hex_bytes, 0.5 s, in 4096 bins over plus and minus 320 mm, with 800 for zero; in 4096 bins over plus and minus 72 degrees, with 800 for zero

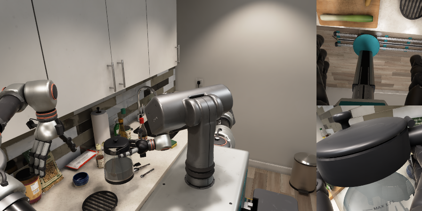R -218 595 1005, -96 0 -27, -27 17 95, 126, tips 0 -77 144, 23 62 147, 0 69 147, -23 77 145. L -361 418 665, 0 100 0, 44 0 90, 126, tips 0 76 145, 23 -74 147, 0 -74 147, -23 -74 147. Base. Camera 1785, -1 34 94, 100 4 0

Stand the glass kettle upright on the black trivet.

6CA7C59E08557E78041B28007F77FF8008008008007F8803800800800800800800800800800000800800800800800800800800800800800800800800800
